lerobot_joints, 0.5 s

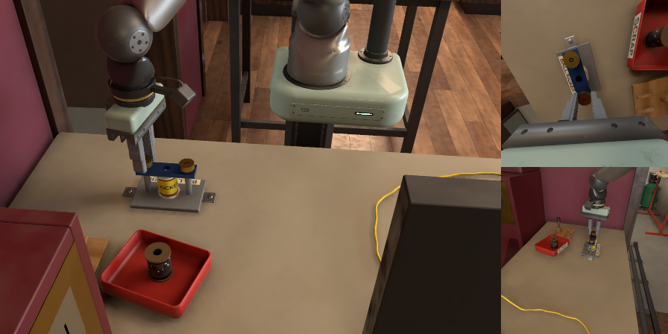R joints 20 33 -16 91 11 57 61, 516 -289 78, 0 0 -100, 98 -18 0, 23. Torso joints 475. Camera 1155 -41 601, -77 -8 -63, -11 99 1
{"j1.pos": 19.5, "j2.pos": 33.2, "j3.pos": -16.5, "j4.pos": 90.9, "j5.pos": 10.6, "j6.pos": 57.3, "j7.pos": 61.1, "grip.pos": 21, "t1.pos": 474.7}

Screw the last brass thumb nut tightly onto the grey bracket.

{"j1.pos": 9.7, "j2.pos": 35.7, "j3.pos": -30.9, "j4.pos": 90.8, "j5.pos": 20.3, "j6.pos": 59.1, "j7.pos": 121.8, "grip.pos": 0, "t1.pos": 474.8}
